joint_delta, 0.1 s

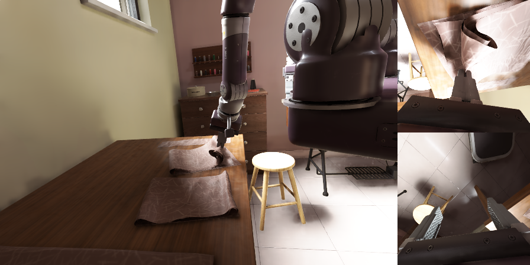R joints 28 -3 41 112 0 31 -28, 311 -325 173, 0 0 -100, 0 100 0, 94. L joints -25 21 52 97 2 -21 -35, 435 14 55, 46 -21 -86, 78 55 29, 3. Torso joints 725. Camera -38 568 304, 70 -66 -27, -71 -70 -10

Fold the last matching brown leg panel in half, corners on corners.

L488496505505485491525498
